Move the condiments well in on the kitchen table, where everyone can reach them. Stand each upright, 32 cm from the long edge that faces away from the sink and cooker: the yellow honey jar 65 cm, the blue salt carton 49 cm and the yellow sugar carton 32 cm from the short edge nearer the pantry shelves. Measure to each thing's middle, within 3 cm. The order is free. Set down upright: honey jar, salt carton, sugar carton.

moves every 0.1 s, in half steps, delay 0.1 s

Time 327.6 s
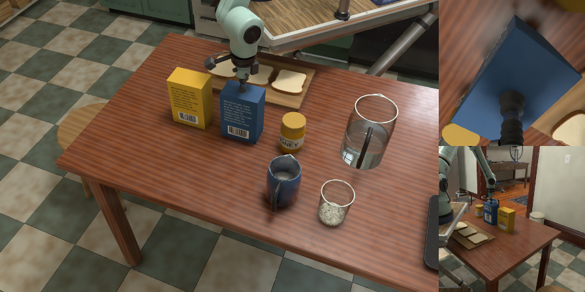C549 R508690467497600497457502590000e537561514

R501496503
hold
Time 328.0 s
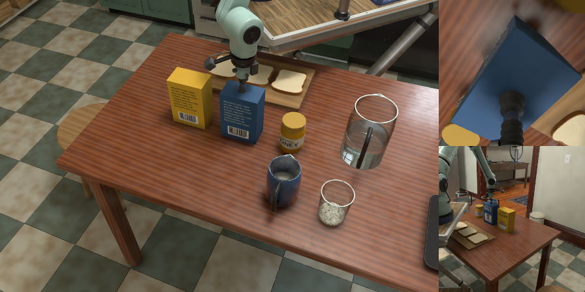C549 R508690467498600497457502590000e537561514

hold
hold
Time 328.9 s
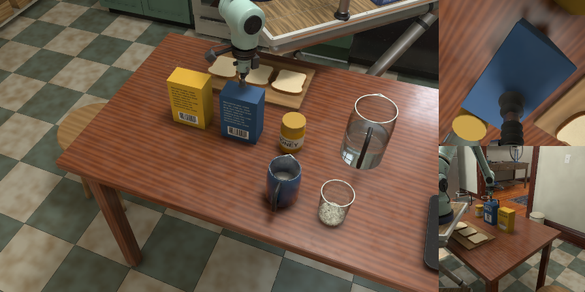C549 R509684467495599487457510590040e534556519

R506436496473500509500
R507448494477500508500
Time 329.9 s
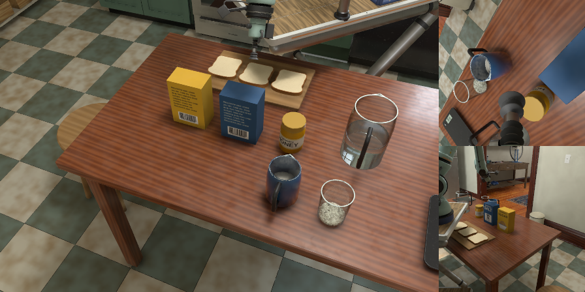C549 R515656457486583445454543577040e506542543

hold
hold
hold
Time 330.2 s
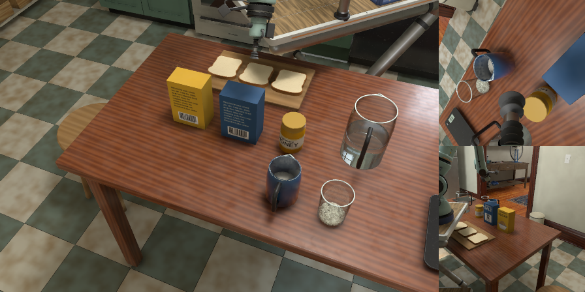C549 R515655457486582445454544577040e506542544

hold
R504500500
hold
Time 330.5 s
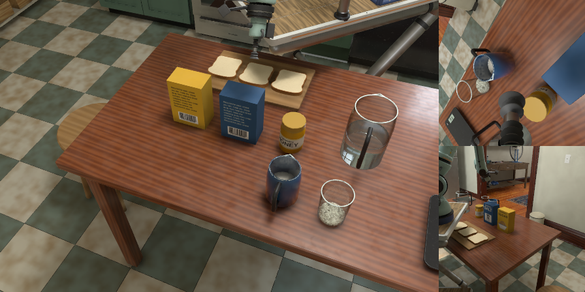C549 R515655457486582445454544577040e506542544

R502500501
hold
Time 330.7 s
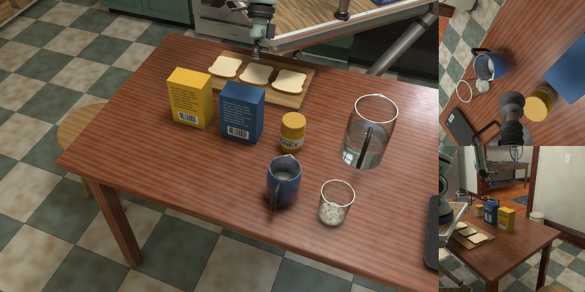C549 R516656457486582445454544577040e506542543

hold
hold
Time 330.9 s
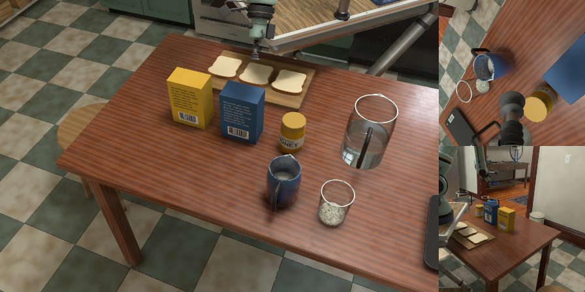C549 R516656457486582445454544577040e506542543

hold
hold
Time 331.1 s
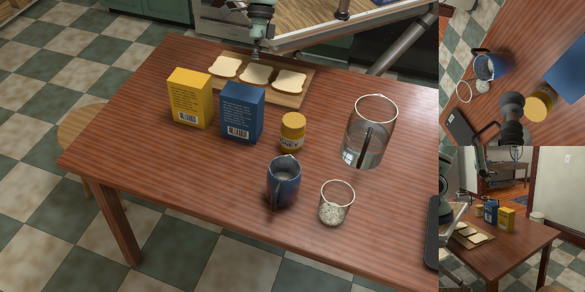C549 R516656457486582445454544577040e506542543

hold
hold
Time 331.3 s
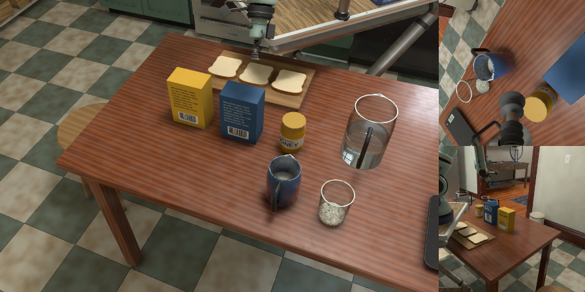C549 R516656457486582445454544577040e506542543

done
